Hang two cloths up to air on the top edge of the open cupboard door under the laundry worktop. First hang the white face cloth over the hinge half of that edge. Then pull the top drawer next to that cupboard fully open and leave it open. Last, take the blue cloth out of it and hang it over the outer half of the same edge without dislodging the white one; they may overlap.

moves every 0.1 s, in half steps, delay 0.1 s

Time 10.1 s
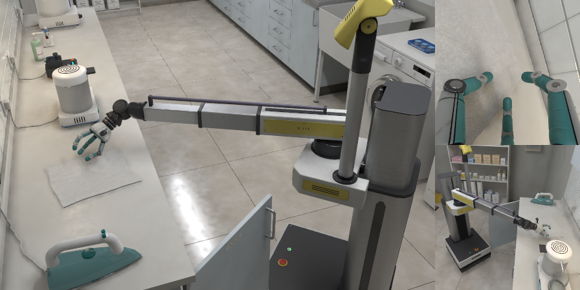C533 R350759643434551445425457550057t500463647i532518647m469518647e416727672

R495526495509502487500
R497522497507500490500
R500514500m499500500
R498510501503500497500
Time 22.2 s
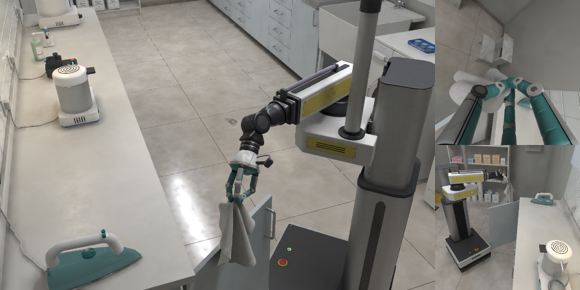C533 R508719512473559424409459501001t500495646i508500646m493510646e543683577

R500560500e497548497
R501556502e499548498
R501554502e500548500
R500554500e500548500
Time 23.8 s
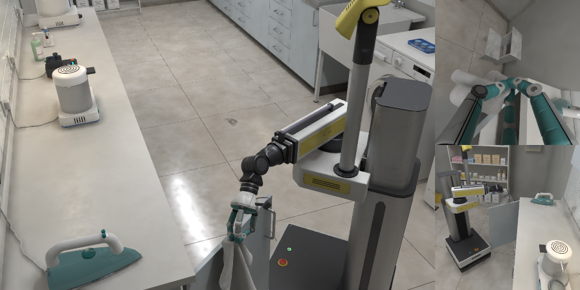C533 R508757512473559424409459501001t500495646i508500646m493510646e543721577

hold
hold
hold
hold
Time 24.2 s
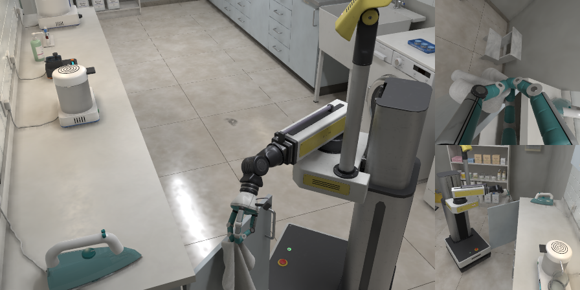C533 R508757513473559424409459501001t500495646i508500646m493510646e543721577

hold
hold
hold
hold
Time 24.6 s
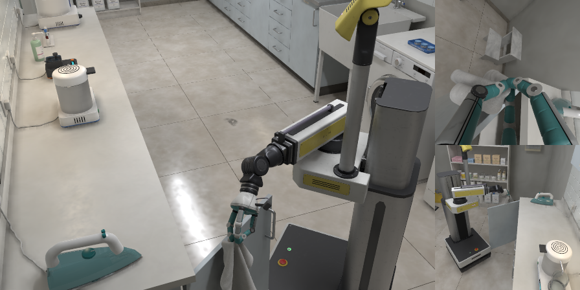C533 R508757513473559424409459501001t500495646i508500646m493510646e543721577

hold
hold
hold
hold
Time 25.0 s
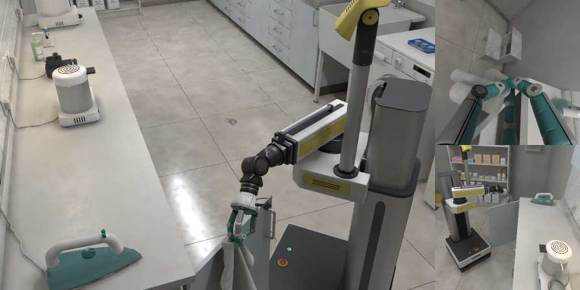C533 R508757513473559424409459501001t500495646i508500646m493510646e543721577

hold
hold
hold
hold
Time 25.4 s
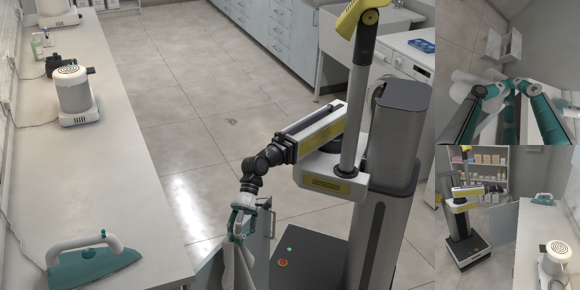C533 R508757513473559424409459501001t500495646i508500646m493510646e543721577

hold
hold
hold
hold
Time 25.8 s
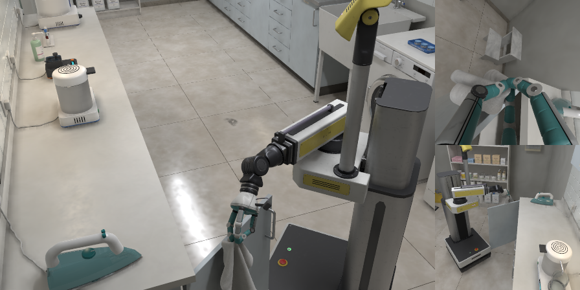C533 R508757513473559424409459501001t500495646i508500646m493510646e543721577

hold
hold
hold
hold
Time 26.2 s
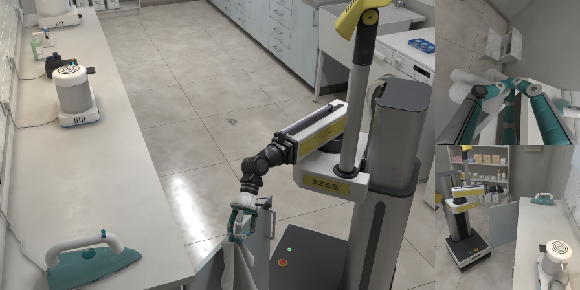C533 R508757513473559424409459501001t500495646i508500646m493510646e543721577

hold
hold
hold
hold
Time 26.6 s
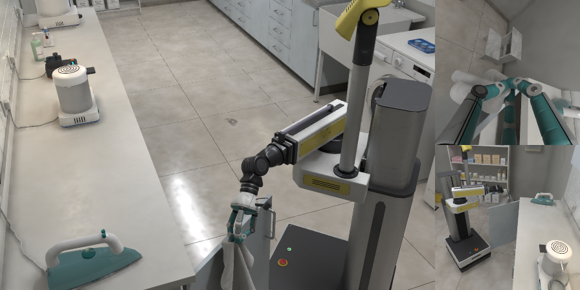C533 R508757513473559424409459501001t500495646i508500646m493510646e543721577

hold
hold
hold
hold
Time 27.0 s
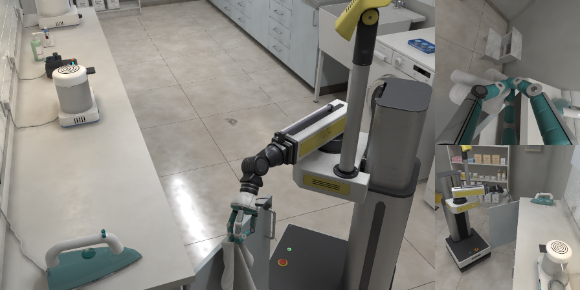C533 R508757513473559424409459501001t500495646i508500646m493510646e543721577

hold
hold
hold
hold
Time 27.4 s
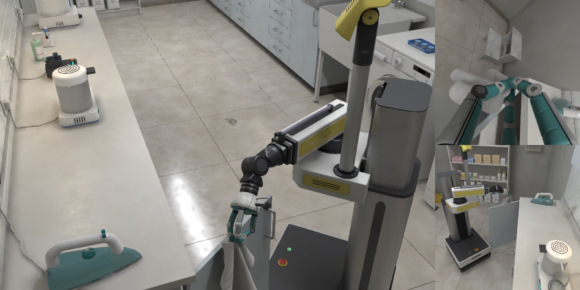C533 R508757513473559424409459501001t500495646i508500646m493510646e543721577

hold
hold
hold
hold
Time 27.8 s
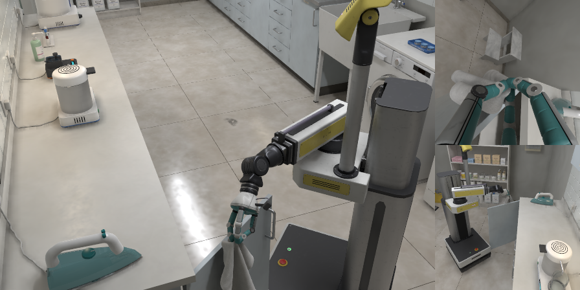C533 R508757513473559424409459501001t500495646i508500646m493510646e543721577

hold
hold
hold
hold
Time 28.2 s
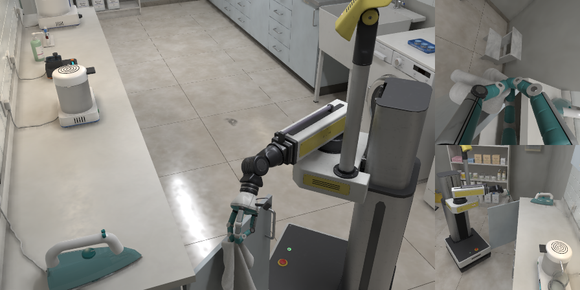C533 R508757513473559424409459501001t500495646i508500646m493510646e543721577

hold
R481486514492500502500
R460474528485500504500
R445466540481500505500
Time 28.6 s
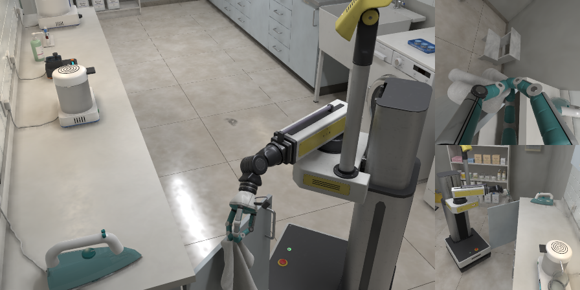C533 R504754515472555421409458503001t500495646i508500646m493510646e541721580

R443464543481500507500
R444460545479500508500
R446458544479500508500
R442466545483500507500
